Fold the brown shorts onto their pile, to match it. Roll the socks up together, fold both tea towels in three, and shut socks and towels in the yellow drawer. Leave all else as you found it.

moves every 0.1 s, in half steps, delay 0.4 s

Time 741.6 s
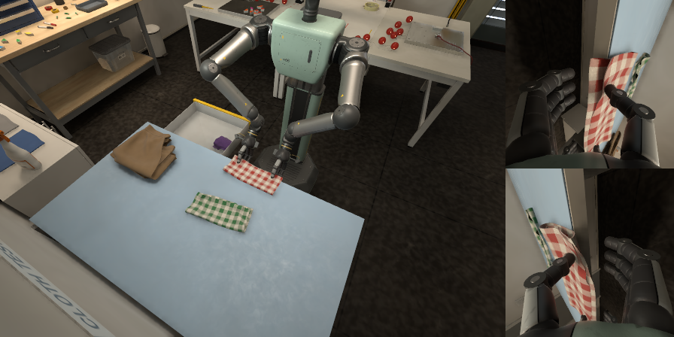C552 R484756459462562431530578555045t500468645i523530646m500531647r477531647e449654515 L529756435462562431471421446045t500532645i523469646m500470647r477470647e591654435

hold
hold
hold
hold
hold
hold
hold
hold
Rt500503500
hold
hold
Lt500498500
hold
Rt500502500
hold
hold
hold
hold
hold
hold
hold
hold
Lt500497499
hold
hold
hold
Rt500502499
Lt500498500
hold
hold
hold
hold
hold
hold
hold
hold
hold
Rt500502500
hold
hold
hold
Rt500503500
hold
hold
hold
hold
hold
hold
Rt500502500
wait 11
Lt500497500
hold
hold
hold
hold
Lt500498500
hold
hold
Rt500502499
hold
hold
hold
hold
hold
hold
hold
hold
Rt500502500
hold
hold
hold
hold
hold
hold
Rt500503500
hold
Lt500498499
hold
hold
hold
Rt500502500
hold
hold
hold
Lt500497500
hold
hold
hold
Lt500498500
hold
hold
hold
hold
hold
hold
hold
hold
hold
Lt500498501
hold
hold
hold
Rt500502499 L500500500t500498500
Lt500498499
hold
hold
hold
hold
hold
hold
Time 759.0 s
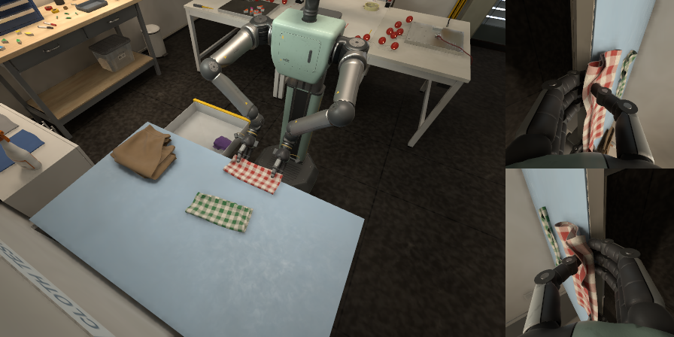C552 R482752457460556428527583549012t500482645i523507646m500512648r477508647e450651514 L527752433459554427474416453002t500510646i523495647m500490648r477496647e585651436

Rt500511496m500490496
Rt500511496i500498499r500496498
Rt500512496m500489496r500496499
Ri500498499r500495498
Lt500491496
Rm500488495 Lt500490496m500508497r500504499
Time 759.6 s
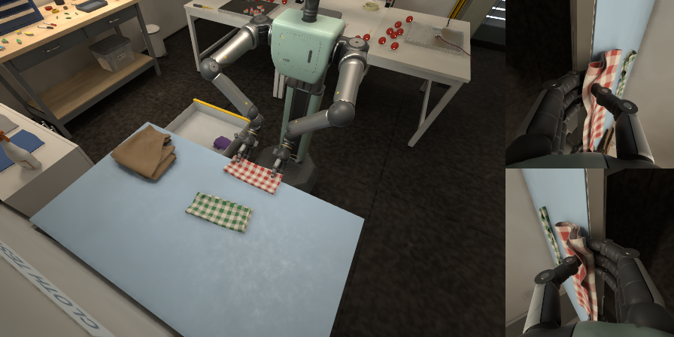C552 R482752457460556427527583549011t500484645i523505645m500513649r477508646e450651513 L527752433459554426474416453002t500510646i523495647m500491648r477496646e585651436

Lt500489495i500504498r500504498
Lt500490496
Rt500507497i500499500 Lt500492496i500503499m500507497r500502499
Lt500491496r500502499
Lt500490496i500503499m500508497r500503499
Rt500503499i500501501m500494498r500500501
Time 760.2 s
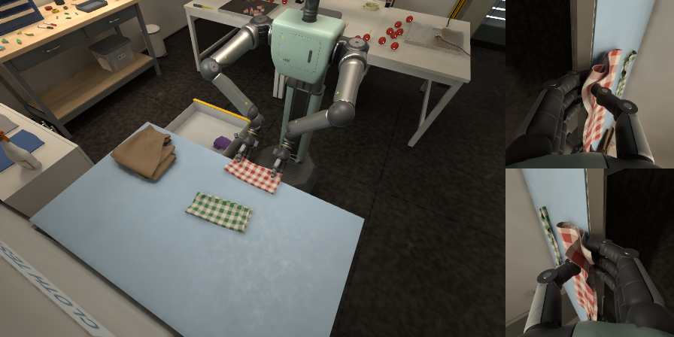C552 R482752457460556427527583549002t500489643i523504644m500508647r477504645e450651513 L527752433459554426474416453001t500510646i523495646m500491648r477497646e585651436

Rt500502500m500495499r500501501 Lt500488495i500504498m500509497
Lt500492496i500502499m500507497r500502499
hold
Rt500504499i500499500m500494498r500499500
Lt500490496i500502499
R502496501 L502496501501500498500i500503499m500508497r500503499
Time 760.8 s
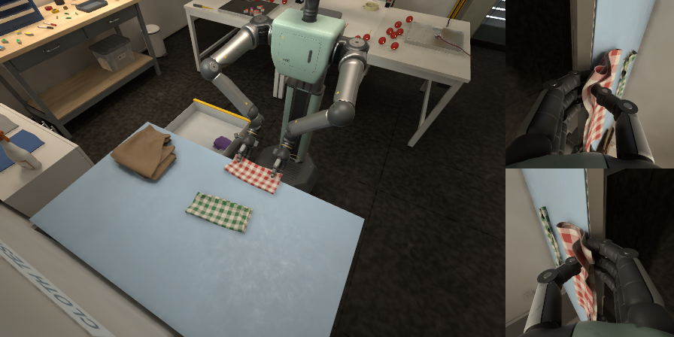C552 R482752457460556428527583549002t500488644i523505645m500508648r477505646e450652514 L527752433459554426474416453002t500510646i523496646m500491648r477497646e585651436

R503490502501500498500 L500488500504500498500t500489496
R503482502504500498500 L499480502507498497500t500490496e521498492
R504472500507500497500t500504498m500493497r500498499 L497472501508498495500t500492496i500501499m500507497r500502499e534502490
R503466499509500493500t500505498i500499500 L497466501511500493500t500491496i500502499e549500488
R503464499511500493500t500506498i500498500m500492497r500497499 L497464498514500492500t500490496m500508497r500502499e553502490
R503464495511500493500t500507497i500498499 L496464495514500492500t500490496m500509497r500502499
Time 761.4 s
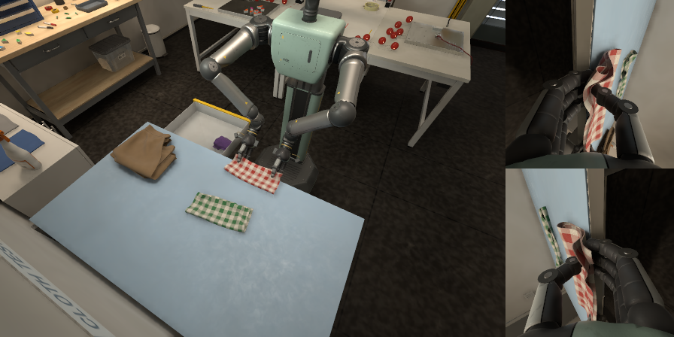C552 R483750457461557428527582550002t500488644i523504645m500508648r477505646e448652516 L527750433460556428473417451001t500509646i523496646m500491648r477498646e588651435

R498466492514500492500t500508497i500498499m500491497r500497499 L496464495514500492500t500489495i500503499r500503499
R496466491514500492500i500498499 L494464494513500494500t500488495
R495474492510500495500t500509496m500490496e500510507 L496472495510500495500i500503499m500511496r500503499
R496480495505500499500e500496496 L498482496505500496500
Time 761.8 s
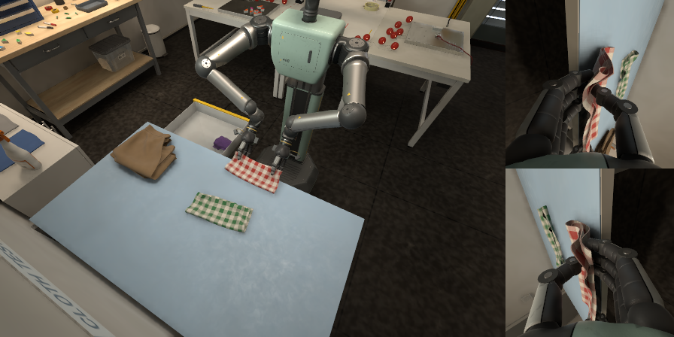C552 R483743456464565433532576557001t500489644i523503645m500508648r477503645e440658527 L526743432464566434468425443001t500508645i523497646m500490648r477499646e599652433

R499490497503500499500r500497499 L499492497i500503499
L502496501
hold
Rr500498499
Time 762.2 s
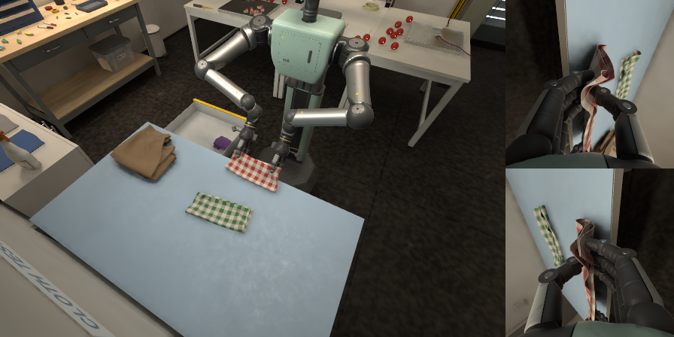C552 R482738455467572438535570563001t500489644i523502645m500508648r477503645e439662531 L525738431466572439465430437000t500507645i523498645m500489648r477500645e602650432

hold
hold
hold
hold
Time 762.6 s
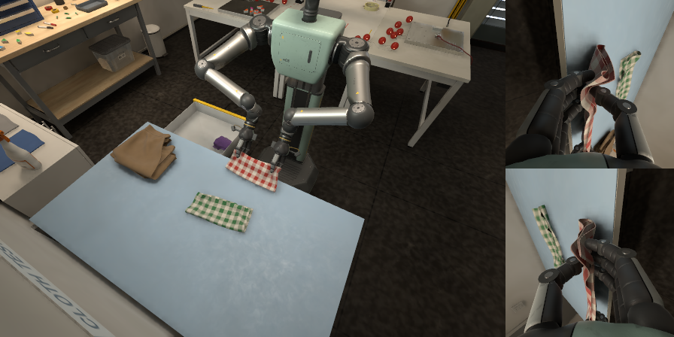C552 R482737454467572439535569563001t500489644i523502645m500508648r477502645e439662531 L525737431467572439465430437000t500507645i523498645m500489648r477500645e602650432

R500486500503500499500 L498488499505500499500
R499476497507500497500 L497478498509498496500
R499464495510500495500 L496466495510498495500
R499458495513500494500e503466476 L496458495511500493500
R500454496514502492500e501446471 L498454496514500492500e500458496
R501456498514502492500e502438473 L501456498514500492500e497444498
R502456501513500494500e501436479 L502456501514500492500e492436498
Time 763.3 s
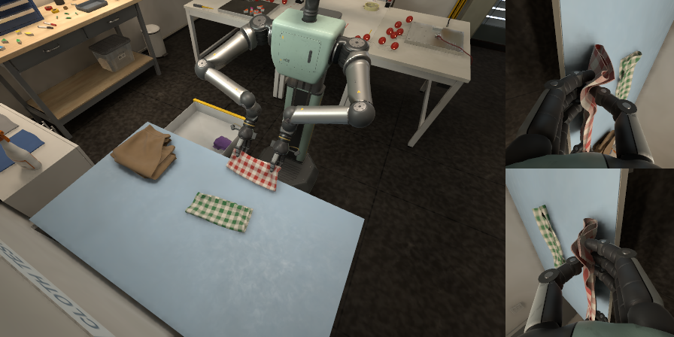C552 R481732454470577443537564567001t500489644i523502645m500508648r477502645e439661530 L524732430469577444463436433000t500507645i523498645m500489648r477500645e602647431

R502456504513500494500e501436482 L502456504513500494500e494432499
R502454508513500494500e501436487 L503456507511498493500e492436502
R505456510510500495500e501440491 L505458510511500493500e492444505
R505466510509500496500e502452492 L505466510509500493500e497454505
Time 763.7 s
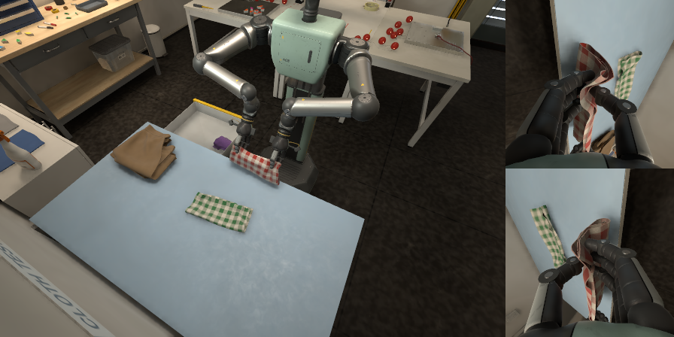C552 R482723453474583451540555573001t500490644i523502645m500508648r477502645e440648524 L524723429474584452460445426000t500507645i523498645m500489649r477500645e601635431

R505478508507502497500e499466497 L505476508507500497500e499464506
R502488504 L502488504
Ri500499500
L502498501
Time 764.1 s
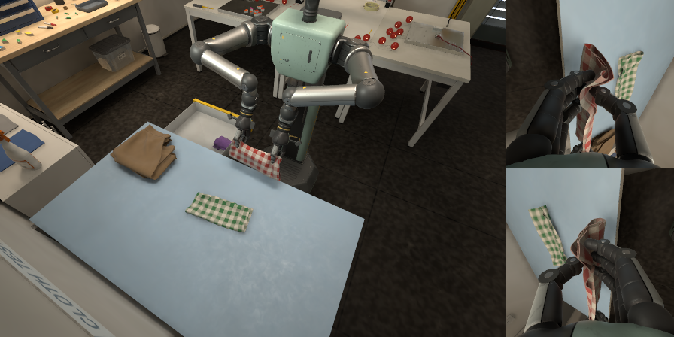C552 R482716455476587457542549577001t500490644i523502645m500508648r477502645e440635522 L525716431477588458458452423000t500507645i523498645m500489649r477500645e600623431

hold
R501498503
hold
hold
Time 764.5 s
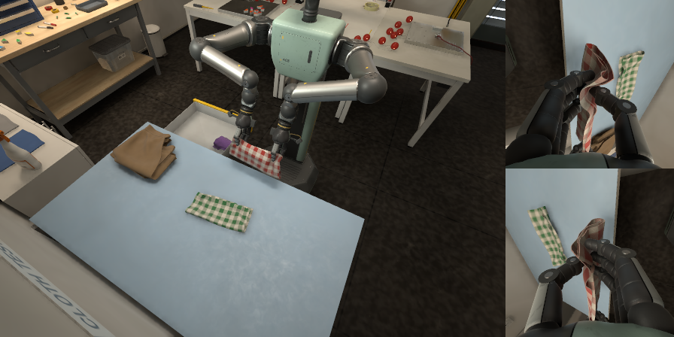C552 R483714455477588459543547577001t500490644i523502645m500508648r477502645e440633522 L525714431478589459458453422000t500507645i523498645m500489649r477500645e600620432

B500498500
B499493500
B498485500
B497476501
B496468501
B495461501
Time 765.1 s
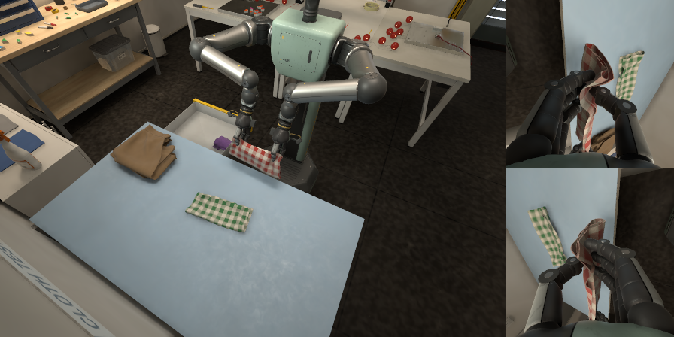C552 R482714456477588459543547577001t500490644i523502645m500508648r477502645e439633523 L525715432477588459458453422000t500507645i523498645m500489649r477500645e599620433

B494455501
B493448501
B493444501
B493440501
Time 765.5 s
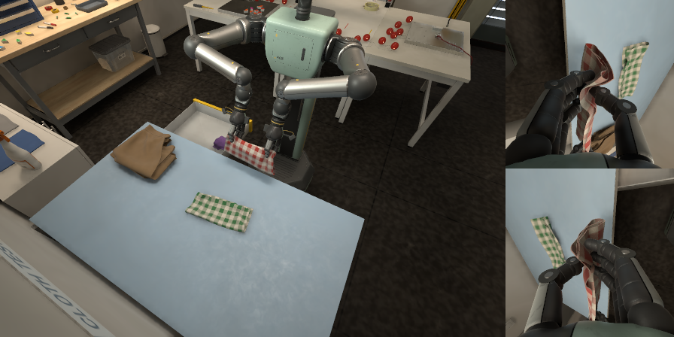C552 R469714465477588459543548577001t500490644i523502645m500508648r477502645e429633530 L512714441478588459458453422000t500507645i523498645m500489649r477500645e589620441

B492436501
B491432501
B491431501
B491430501
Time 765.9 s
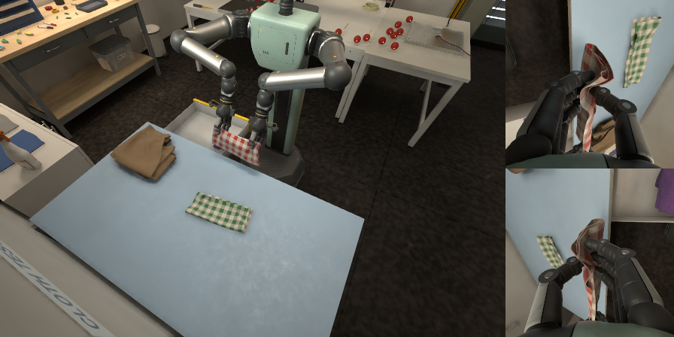C552 R449714480477588458542548577001t500490644i523502645m500508648r477502645e409633544 L493714456478588459458453422000t500507645i523498645m500489649r477500645e570620455

B491431502
B491431502
B492433501
B492436501
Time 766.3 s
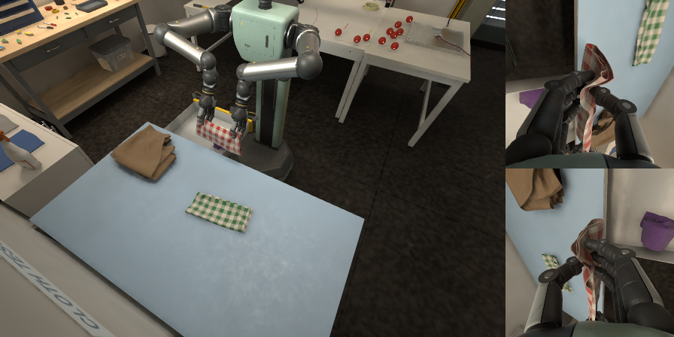C552 R428714496477588458542548577001t500490644i523502645m500508648r477502645e385633562 L471714472478588459459453422000t500507645i523498645m500489649r477500645e546620473

B492441501
B493445501
B494451501
B495457501
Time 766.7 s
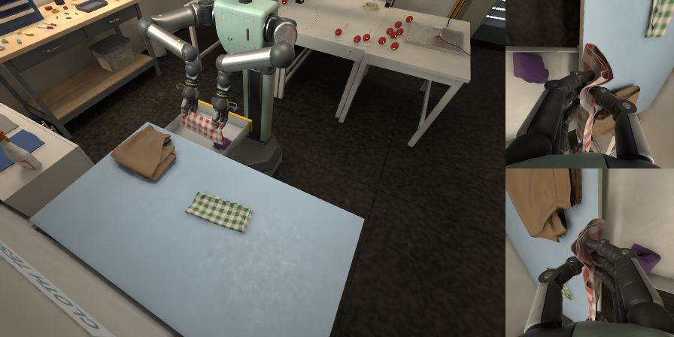C552 R405714513478588458542548577001t500490644i523502645m500508648r477502645e362633579 L448714489478588459459453422000t500507645i523498645m500489649r477500645e523620491

B495463501
B496471501
B497479500
B499487500
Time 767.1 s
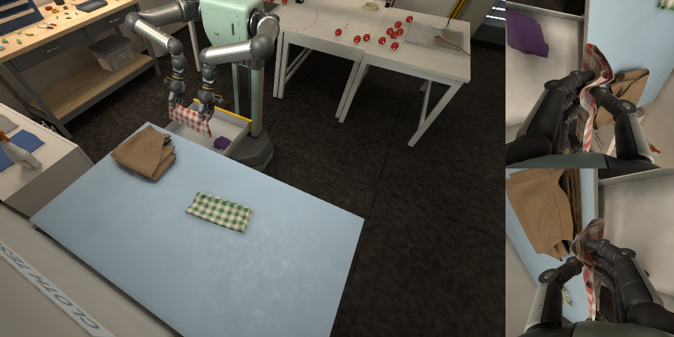C552 R385714527478588458542548578001t500490644i523502645m500508648r477502645e344633592 L429714504478588459459453422000t500507645i523498645m500489649r477500645e506620504

hold
hold
hold
hold
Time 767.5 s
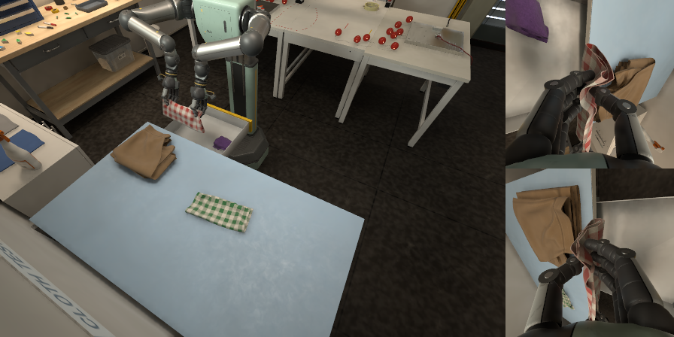C552 R379714532478588458541548578001t500490644i523502645m500508648r477502645e336633597 L422714508479588459459453421000t500507645i523498645m500489649r477500645e498620510

hold
hold
hold
hold
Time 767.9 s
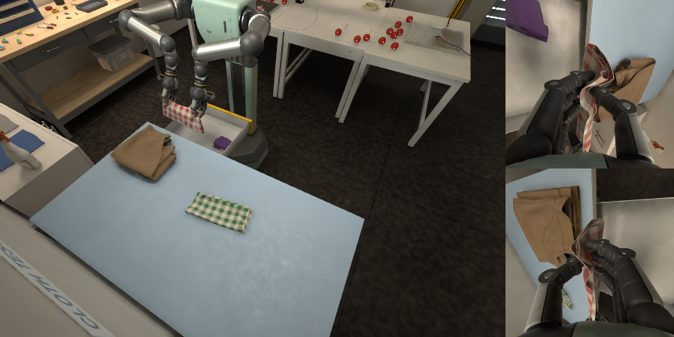C552 R380714531478588458541547578001t500490644i523502645m500508648r477502645e336633597 L423715508478589459459453421000t500507645i523498645m500489649r477500645e498620510

hold
hold
R498510503e500494500 L498510503
R495524504e501490498 L495524501
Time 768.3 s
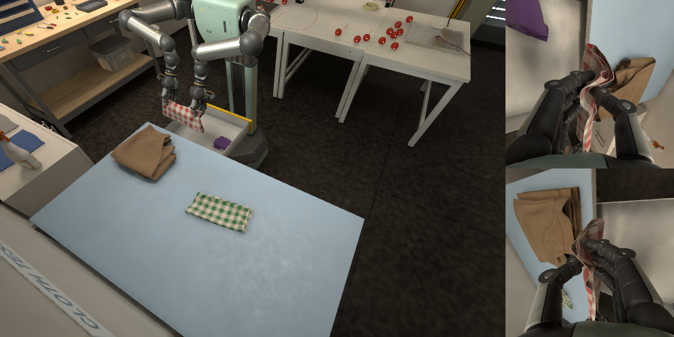C552 R379714531478588458541548578001t500490644i523502645m500508648r477502645e336633597 L423714508478588459459453421000t500507645i523498645m500489649r477500645e498620510

R492536502e502490497 L493538500500502500500
R489546503e499502497 L490546501
R491550504500502500500e500518500 L490550501
R492550502e500528500 L492550502499502502500
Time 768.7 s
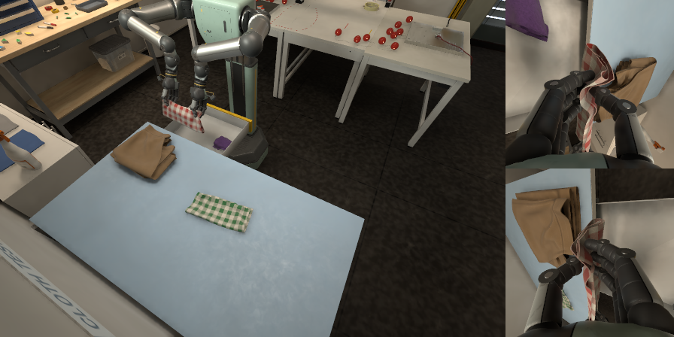C552 R379718531477588458541548578001t500490644i523502645m500508648r477502645e336632597 L422718508478588459459453422000t500507645i523498645m500489649r477500645e497622510

R495550501e497534501 L495550501
R497552501e497536501 L497552501500502500500
R497552501501500498500e501544505 L498552499
R498550499 L497550498
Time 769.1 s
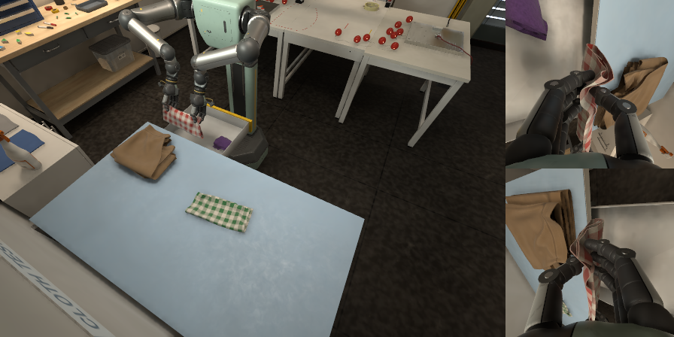C552 R376729531477588459542547577001t500490644i523502645m500508648r477502645e336634597 L420729508478588459458453422000t500507645i523498645m500489649r477500645e494629510

R498550499 L498550499
R500552500 L501550498
R498550499 L499550497
R499550497499500502500 L499550497499500502500
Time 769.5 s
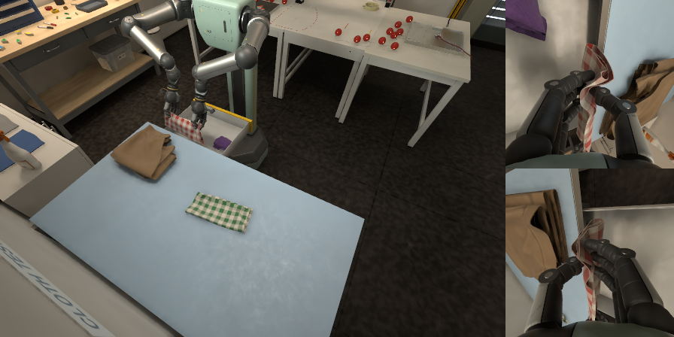C552 R376741531478589459543546578001t500490644i523502645m500508648r477502645e336642597 L419741507478589459457454422000t500507645i523498645m500489649r477500645e492636510

R497550493496500502500 L497550493496500502500
R493546491 L495546492495500504500
R495536492496500502500 L495536492496500502500
R497524493495500501500 L497524493496500502500
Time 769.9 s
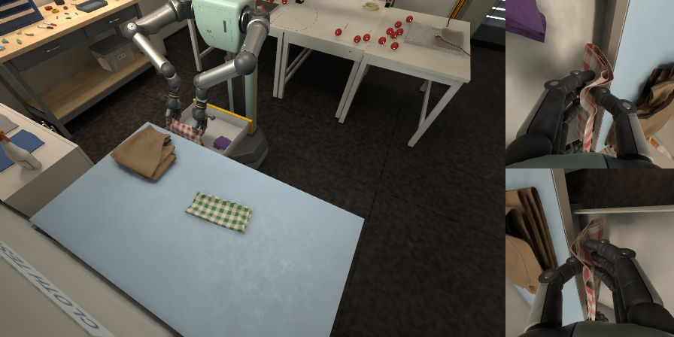C552 R375753530477588459542547577001t500490644i523502645m500508648r477502645e338650597 L418753506478588459458453422000t500507645i523498645m500489649r477500645e490644510

R499510497 L499510497
R499502502
L502498501
hold
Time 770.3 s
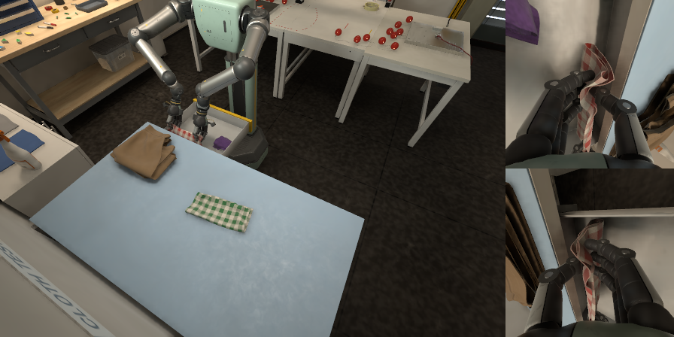C552 R374760528476587457542550576001t500490644i523502645m500508648r477502645e339655597 L417760504476587456459450424000t500507645i523498645m500489649r477500645e489650512

hold
hold
R501504503498500503500 L502506501497500501500
R501512505495500504500 L502514504493502503500
R507520509493498503500 L505520508492502505500
